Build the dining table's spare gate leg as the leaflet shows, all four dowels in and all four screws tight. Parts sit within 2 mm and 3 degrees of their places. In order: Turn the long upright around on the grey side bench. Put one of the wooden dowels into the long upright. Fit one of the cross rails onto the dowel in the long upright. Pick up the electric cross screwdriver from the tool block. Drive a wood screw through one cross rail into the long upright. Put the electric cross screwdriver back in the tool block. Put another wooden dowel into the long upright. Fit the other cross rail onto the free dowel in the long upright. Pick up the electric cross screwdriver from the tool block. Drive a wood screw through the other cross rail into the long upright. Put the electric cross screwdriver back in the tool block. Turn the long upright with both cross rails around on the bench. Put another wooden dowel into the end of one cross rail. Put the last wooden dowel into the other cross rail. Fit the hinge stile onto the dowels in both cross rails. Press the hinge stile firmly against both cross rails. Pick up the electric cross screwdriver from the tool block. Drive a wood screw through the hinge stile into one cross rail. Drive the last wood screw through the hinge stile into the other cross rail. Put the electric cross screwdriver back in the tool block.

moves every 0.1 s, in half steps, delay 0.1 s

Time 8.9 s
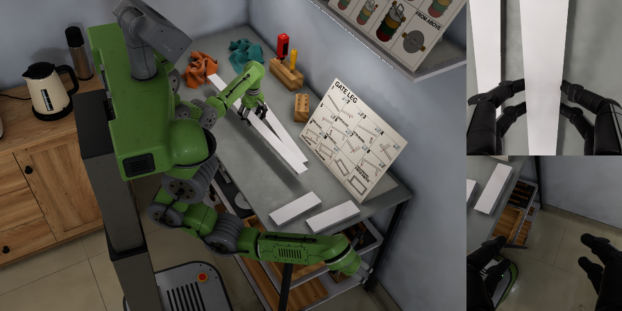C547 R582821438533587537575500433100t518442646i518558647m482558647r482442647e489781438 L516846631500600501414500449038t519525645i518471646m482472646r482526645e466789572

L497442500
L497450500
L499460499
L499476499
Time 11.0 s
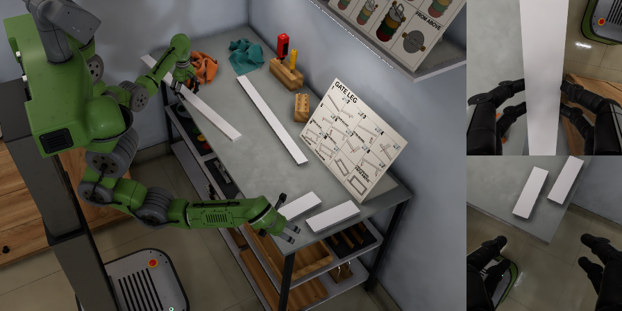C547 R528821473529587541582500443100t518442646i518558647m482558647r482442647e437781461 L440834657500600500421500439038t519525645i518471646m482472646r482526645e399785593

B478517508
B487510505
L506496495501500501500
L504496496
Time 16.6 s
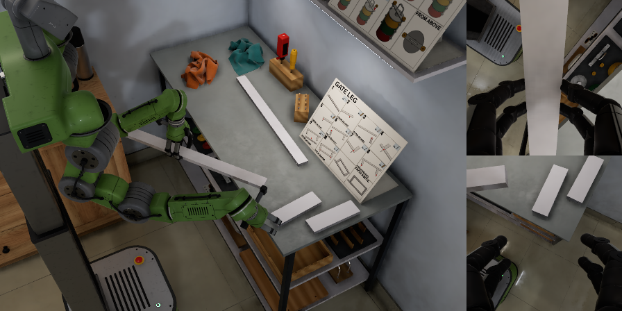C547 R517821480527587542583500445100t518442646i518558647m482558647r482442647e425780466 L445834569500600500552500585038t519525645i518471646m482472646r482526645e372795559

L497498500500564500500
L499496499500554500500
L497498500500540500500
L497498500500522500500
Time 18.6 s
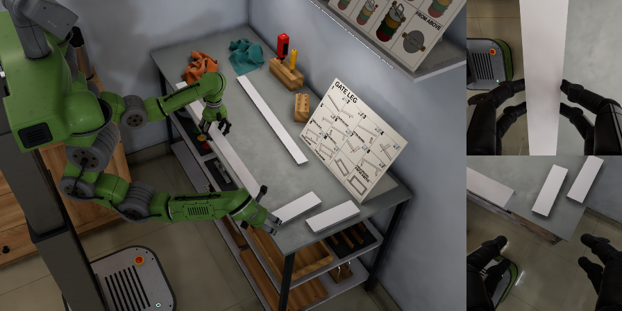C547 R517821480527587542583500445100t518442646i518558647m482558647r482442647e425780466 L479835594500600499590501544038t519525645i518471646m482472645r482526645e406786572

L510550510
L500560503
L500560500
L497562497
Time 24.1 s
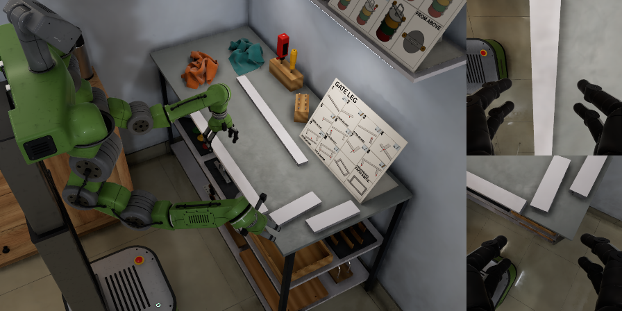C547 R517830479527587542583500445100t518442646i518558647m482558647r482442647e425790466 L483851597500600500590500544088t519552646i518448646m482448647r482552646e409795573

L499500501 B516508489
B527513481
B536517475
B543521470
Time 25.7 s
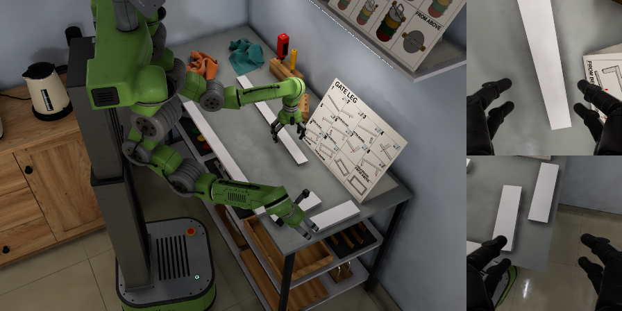C547 R551830483539587532563500422100t518442646i518558647m482558647r482442647e458790498 L553851606500600500599500515088t519552646i518448646m482448647r482552646e475795605

hold
hold
hold
hold
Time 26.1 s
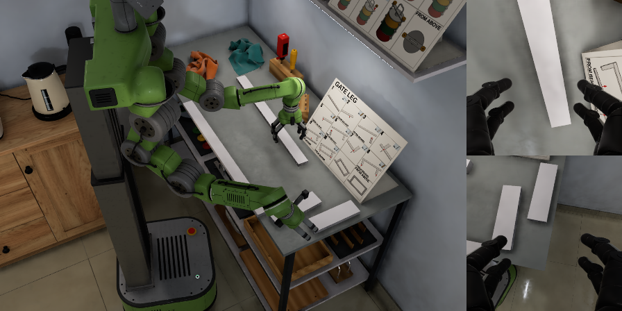C547 R550830483539586532563500422100t518442646i518558647m482558647r482442647e458790497 L552850606501600500599499515088t519552646i518448646m482448647r482552646e475795605

hold
hold
hold
L497474506t500495500i500502500m500501500r500497500
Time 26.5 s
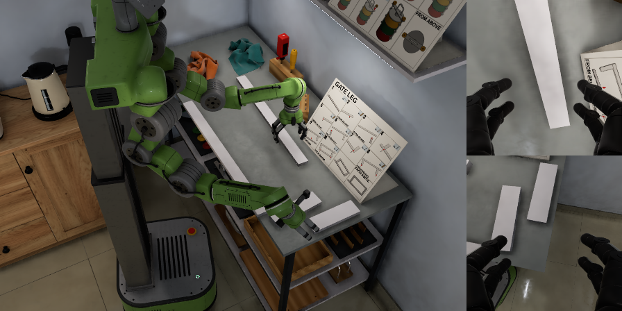C547 R551831483539587532563500423100t518442646i518558647m482558647r482442647e458790497 L553851606500600500599500515088t519552646i518448646m482448647r482552646e475795605

L499452517t500489500i500508500m500507500r500492500
L501444542t500487500i500512500m500511500r500487500
L502454572i500512500m500512500
L504472603i500505500m500505500r500494500
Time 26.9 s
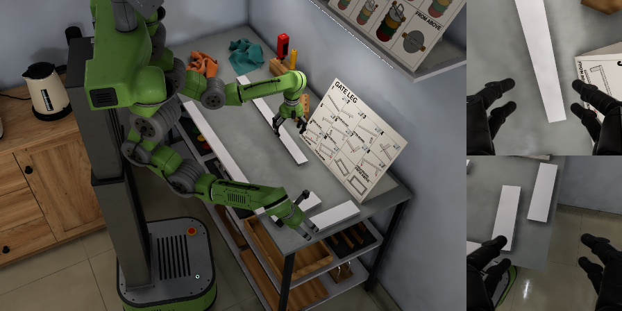C547 R550831483539587532563500422100t518442646i518558647m482558647r482442647e458790497 L553842612501600500599499515068t519541647i518457646m482456647r482543646e477792608

L506486623i500504500m500505500r500497500
L504496627499496501500t500489499i500517498m500517498r500483498
L504496616497490500500t500499500i500502500m500502500r500499500
L504496592492478497500
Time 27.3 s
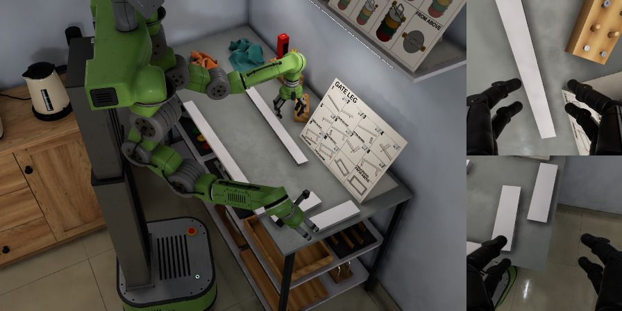C547 R550830483539587532563500423100t518442646i518558647m482558647r482442647e458790497 L554840636500600498598500517049t519533646i518468646m482468646r482532646e481787620

L502496567486466497500
L501496540482454498500m500497500
L501496524477446499500
L501494516475442499500
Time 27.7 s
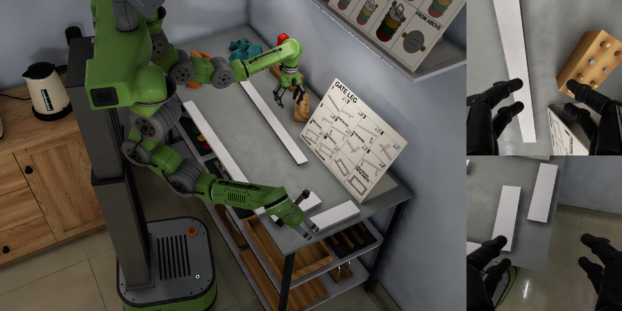C547 R550830483539587532563500422100t518442646i518558647m482558647r482442647e458790497 L555839649503599488590503543058t519537646i518463646m482462647r482538646e482783629

L500496514473442500500
L502496514473442500500
L501494516473444503500
L501494516472444505500
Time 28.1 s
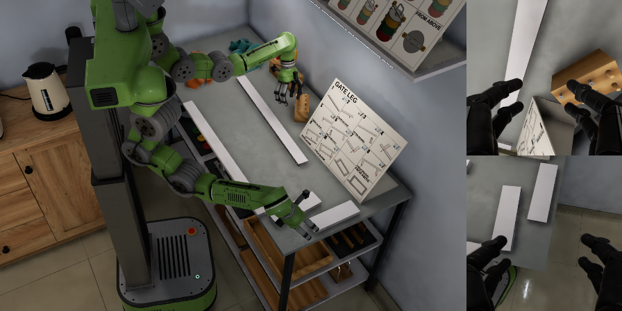C547 R550830483539587532563500423100t518442646i518558647m482558647r482442647e458790497 L556838651511595471565515575059t519537646i518463646m482462647r482538646e480781635

L500496514472444505500
L500496514470444506500
L501496513469444507500
L501496513470444509500
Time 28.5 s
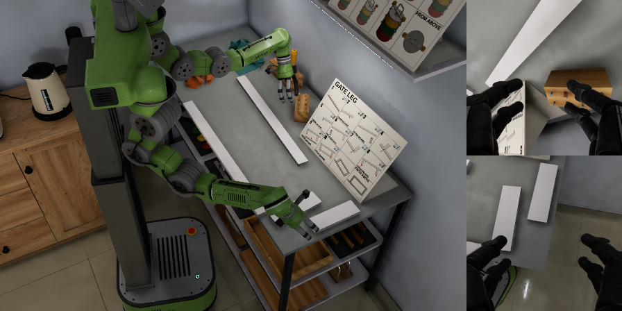C547 R550830483539587532563500423100t518442646i518558647m482558647r482442647e458790497 L557838654520589460534532588059t519537646i518463646m482462647r482538646e479780638

L498498513469446510500e484508515
L498496513469446510500
L500496511466448510500
L500496511466448510500
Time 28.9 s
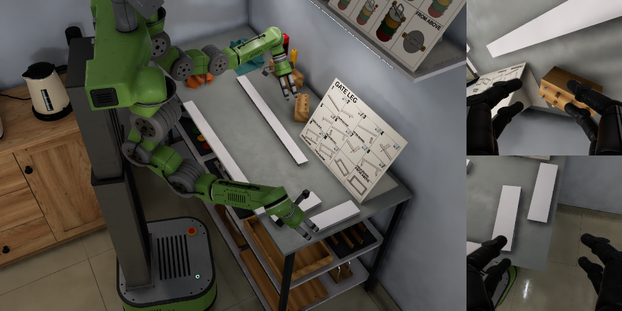C547 R550830483539587532563500423100t518442646i518558647m482558647r482442647e458790497 L558837657534580450491556583059t519537646i518463646m482462647r482538646e474781643

L500496511466448510500
L500498511464450512500
L500496511464450512500
L500498511463450510500
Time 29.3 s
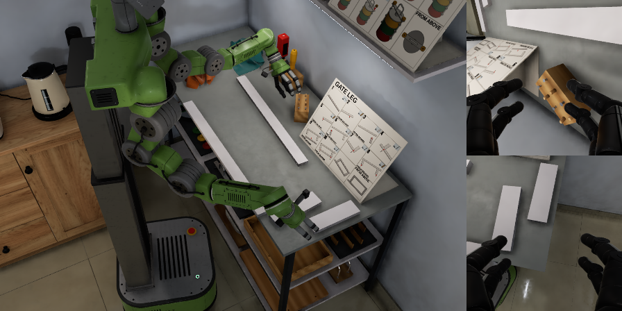C547 R550830483539587532563500423100t518442646i518558647m482558647r482442647e458790497 L559836659547569446459572556059t519537646i518463646m482462647r482538646e470783644

L501496510461452511500
L500496511459452511500
L500496511459452511500
L500498508459452511500
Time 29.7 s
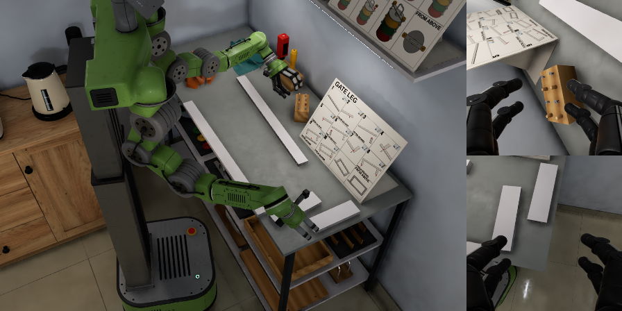C547 R550830483539587532563500423100t518442646i518558647m482558647r482442647e458790497 L560835662561558447439578515059t519537646i518463646m482462647r482538646e465787643

L501496510459454508500
L500496508456454508500
L501496510456456508500
L501496510454456507500
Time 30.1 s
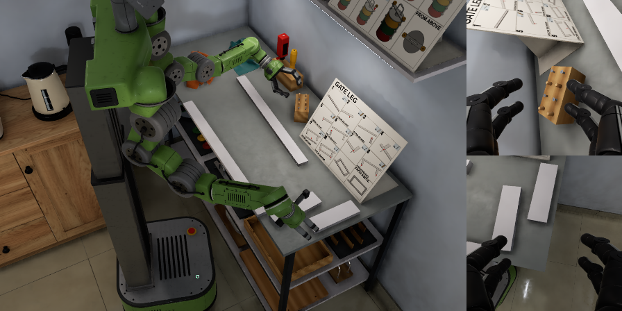C547 R550830483539587532563500423100t518442646i518558647m482558647r482442647e458790497 L560835664573549452435572475059t519537646i518463646m482462647r482538646e461790641

L501498510453456508500
L500498508452456507500
L500496508452458504500
L500496508452458504500
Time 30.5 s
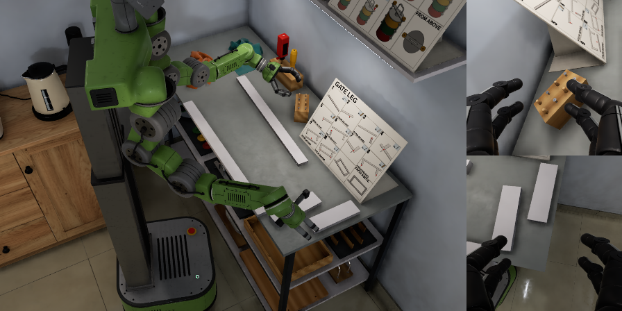C547 R550830483539587532563500422100t518442646i518558647m482558647r482442647e458790497 L561834667585538464448549430059t519537646i518463646m482462647r482538646e454794636

L501496510450458503500
L501498507450460503500
L501498507453462500500
L501496507460468499500
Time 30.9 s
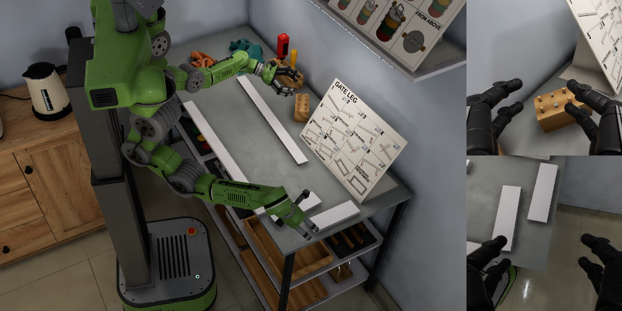C547 R550830483539587532563500422100t518442646i518558647m482558647r482442647e458790497 L562834669592530476469522408059t519537646i518463646m482462647r482538646e451796632

L498496504470476500500
L499496501483486499500
hold
hold
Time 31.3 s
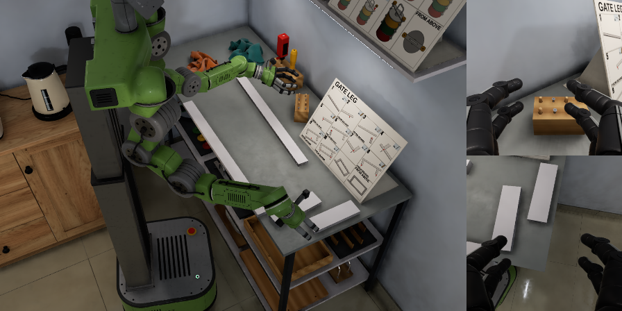C547 R550830483539587532563500422100t518442646i518558647m482558647r482442647e458790497 L563833671596526487487500401059t519537646i518463646m482462647r482538646e448797628

hold
L508504500t500497500i500503500m500503500r500497500
L518512502t500492500i500508500m500508500r500492500
L525518504501498501500t500488500i500512500m500512500r500488500
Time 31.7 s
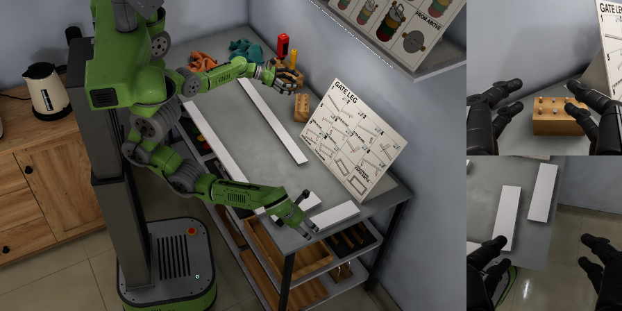C547 R550830483539587532563500422100t518442646i518558647m482558647r482442647e458790497 L564834671596526487487500401056t519536647i518464646m482463647r482537646e450797629

L527522502t500488500i500512500m500512500r500488500
L523522501t500488500i500512500m500512500r500488500
L515520502t500489500i500512500m500512500r500489500
L508520500t500495500i500505500m500505500r500494500
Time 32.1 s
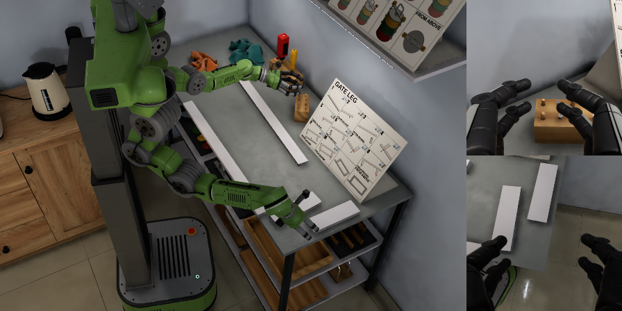C547 R550830483539587532563500422100t518442646i518558647m482558647r482442647e458790497 L569838671596526488487500401031t519523647i518476647m482476647r482525646e454797631

L503518497t500497500i500505500m500505500r500496500
L499518499t500496499i500506498m500506498r500495499
L499514499t500485494i500522491m500522491r500479492
L499512499t500498499i500503499m500504499r500497499
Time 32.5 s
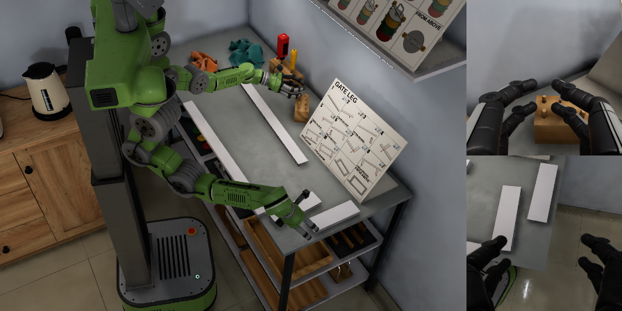C547 R550830483539587532563500422100t518442646i518558647m482558647r482442647e458790497 L570843672596526488487500401013t519514646i518486646m482485646r482516646e456797632

L499510499t500504502i500495502m500496502r500503502
Lm500490504r500509504
Lm500493503
Li500498501m500497501r500502501
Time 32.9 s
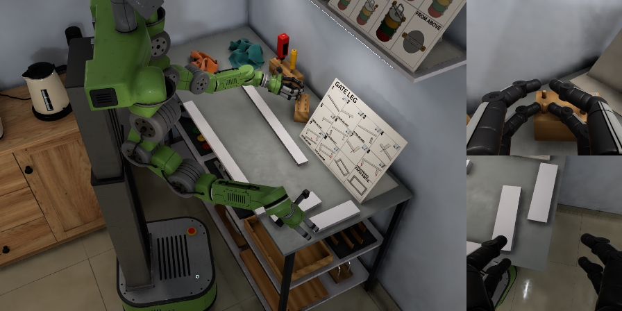C547 R550830483539587532563500422100t518442646i518558647m482558647r482442647e458790497 L570845671596526488487500401013t519515647i518486646m482485646r482515646e457797633

hold
Lm500501499
hold
hold
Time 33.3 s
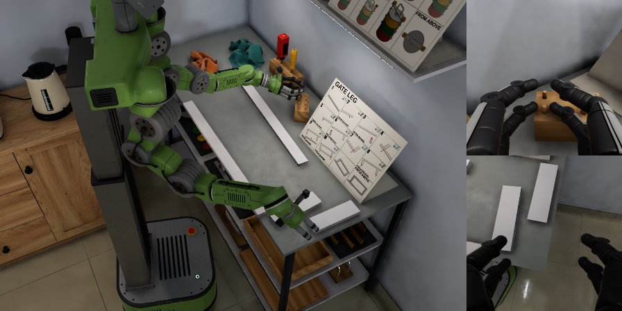C547 R550830483539587532563500423100t518442646i518558647m482558647r482442647e458790497 L570845671596527488487500401015t519515647i518484647m482484647r482515647e457797633

Lr500501500
hold
hold
Lt500496499i500503500m500502500r500498500
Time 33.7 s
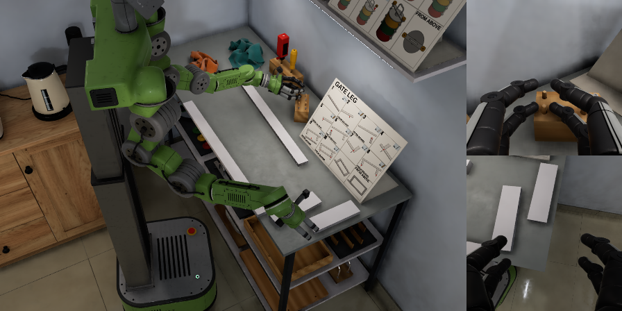C547 R550830483539587532563500422100t518442646i518558647m482558647r482442647e458790497 L570845671596527488487500401015t519515647i518484647m482485646r482515646e457797633

Lt500494499i500505500m500504500r500496500
Lt500494500i500505500r500495500
Lt500496500i500505500m500504500r500495500
Lt500496500i500505500m500504500r500495500
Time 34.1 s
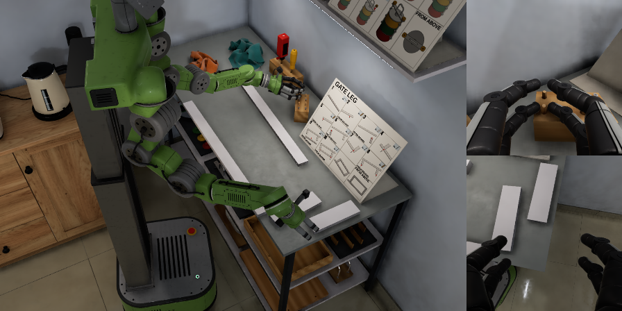C547 R550830483539587532563500422100t518442646i518558647m482558647r482442647e458790497 L570845671596527488487500401005t519510646i518489647m482488646r482511647e457797633

Lt500495500i500505500m500504500r500495500
Li500505500m500499500r500500499
L497498500t500499499i500504498m500505498r500495497
Lt500497497i500508496m500509496r500490496
